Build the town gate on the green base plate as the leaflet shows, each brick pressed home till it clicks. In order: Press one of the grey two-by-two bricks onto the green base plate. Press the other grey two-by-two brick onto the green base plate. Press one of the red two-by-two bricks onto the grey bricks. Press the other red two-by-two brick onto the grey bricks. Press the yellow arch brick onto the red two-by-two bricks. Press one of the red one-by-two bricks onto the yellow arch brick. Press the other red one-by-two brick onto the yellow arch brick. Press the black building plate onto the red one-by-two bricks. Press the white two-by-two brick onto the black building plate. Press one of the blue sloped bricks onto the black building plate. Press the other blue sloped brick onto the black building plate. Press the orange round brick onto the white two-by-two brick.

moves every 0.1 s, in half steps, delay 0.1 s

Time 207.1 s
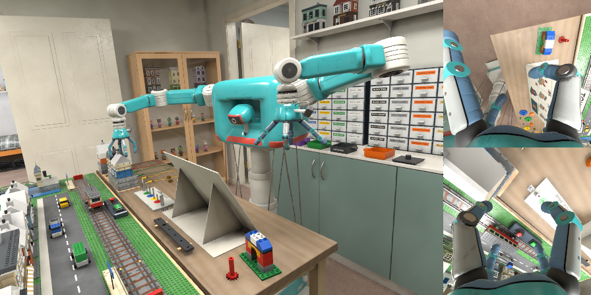C512 R372572585499600500552500415099t500443624i554500623m500555624r445500623e412508643 L546547446500600500464500407054t500533614i596500608m500466614r404500609e618489450

R578542513501496498500t500506500i488500500m500489500r511500500
R580540524500496500500t500507500i488500500m500489500r512500500 L503498502
R584538529t500508500i488500500m500489500r512500500
R582534528498498499500t500509500i488500500m500488500r512500500
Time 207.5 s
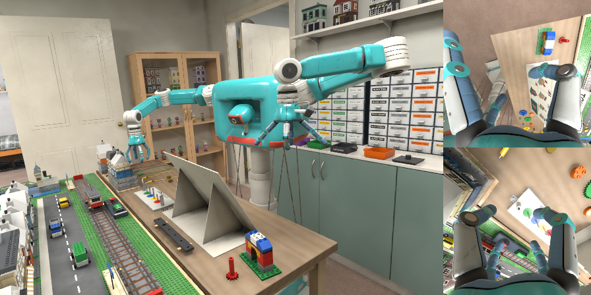C512 R389582589499600500555500416078t500451624i540500623m500542624r459500623e416508652 L546547446500600500465500406054t500533614i596500608m500466614r404500609e619489451

R581534527501496498500t500509500i495500500m500489500r505500500
R582532525501496498500t500511500i494500500m500494500r506500500 L502498501
R586530523t500512500m500496500e511490519
R588528520500498500500t500504499i492500498m500493498r508500498e509498515
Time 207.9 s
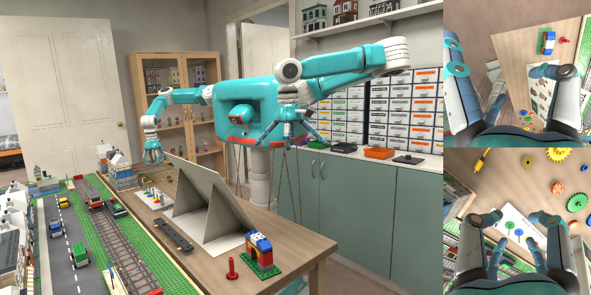C512 R407590595500600500557500418055t500463624i532500623m500531624r468500623e420508659 L547547446500600500465500406054t500533614i596500608m500466614r404500609e619489451

R586528519500496500500t500511497i482500494m500482494r519500494e508510513
R586532519t500503500i501500500m500501500r501500500e505516511
R581534515500496500500r495500502
R570538510
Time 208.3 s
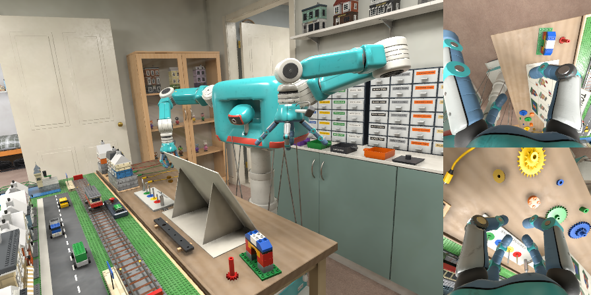C512 R426597599499600500558500419039t500471623i523500621m500523622r477500621e421509662 L547547446500600500465500406054t500533614i596500608m500466614r404500609e619489451

R553540506i504500501m500504501
R533536505r498500500
R515530503 L500496500
R506516502
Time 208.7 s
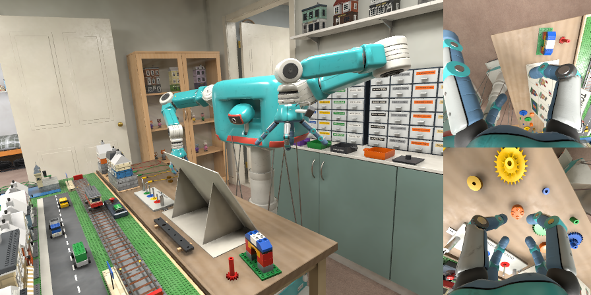C512 R435606600499600500559500419046t500470623i529500623m500530623r471500623e421516662 L547547446500600500465500406054t500533614i596500608m500466614r404500609e619489451

hold
R500498500
hold
hold
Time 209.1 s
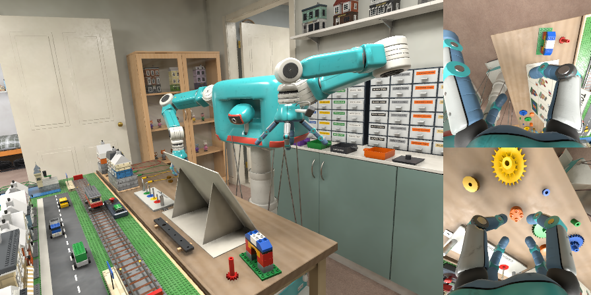C512 R436607600499600500559500419046t500470623i529500623m500530623r470500623e421518661 L547547446500600500465500406054t500533614i596500608m500466614r404500609e619489451

hold
R499516502
R499536502499500497500
R501546503
